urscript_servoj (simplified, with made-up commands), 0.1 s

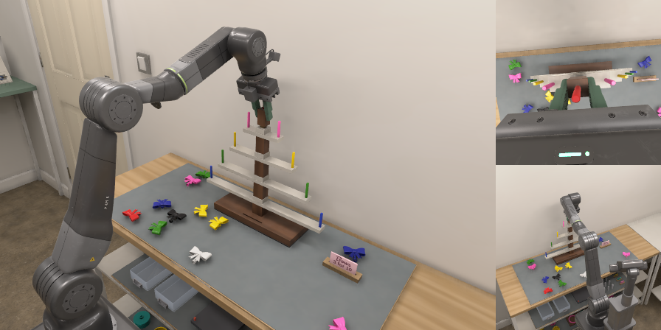R joints 4 31 37 2 92 -4, 664 -103 392, 35 0 -93, 1 -100 0, 29. Torso joints 336. Base. Camera -161 -703 773, 69 55 -48, 63 -78 2
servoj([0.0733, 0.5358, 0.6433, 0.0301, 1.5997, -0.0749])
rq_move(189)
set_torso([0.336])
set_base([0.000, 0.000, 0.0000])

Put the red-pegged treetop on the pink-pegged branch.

servoj([0.0725, 0.5310, 0.6672, 0.0271, 1.5804, -0.0756])
rq_move(212)
set_base([0.000, 0.000, -0.0002])
